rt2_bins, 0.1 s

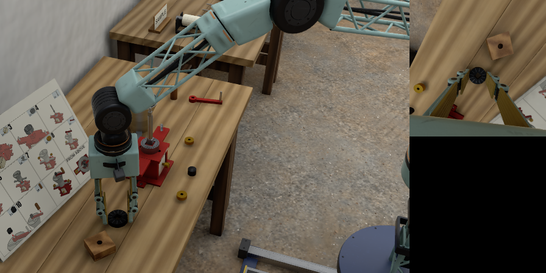R 902 563 28, 0 0 -100, 90 44 0, 53. Camera 446 1470 1078, 20 -77 -61, -95 -29 6

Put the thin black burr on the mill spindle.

0 128 127 138 128 128 128 192
